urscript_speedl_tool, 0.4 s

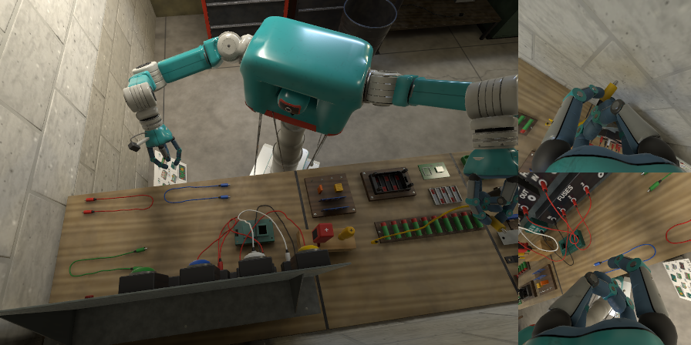R -271 753 375, 23 80 -55, -31 60 74, 0, tips 0 22 80, 15 0 123, 0 -7 98, -15 0 123. L 430 470 128, 7 49 -87, 3 -87 -49, 0, tips 0 -22 80, 10 0 122, 0 7 98, -12 0 123. Base. Camera 1860, 1 91 42, 100 -1 0

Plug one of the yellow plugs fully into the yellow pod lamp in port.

speedl(in_tool([0.000, 0.000, 0.000, 0.00, 0.00, 0.00]), a=5) # right
rq_move(255) # right
set_thumb([0.000, 0.000, 0.000]) # right
set_index([0.000, 0.000, 0.000]) # right
set_middle([0.000, 0.000, 0.000]) # right
set_ring([0.000, 0.000, 0.000]) # right
speedl(in_tool([-0.074, 0.028, -0.144, -0.03, -0.13, 0.06]), a=5) # left
rq_move(255) # left
set_thumb([0.000, 0.000, 0.000]) # left
set_index([0.000, 0.000, 0.000]) # left
set_middle([0.000, 0.000, 0.000]) # left
set_ring([0.000, 0.000, 0.000]) # left
set_base([0.000, 0.000, 0.000])
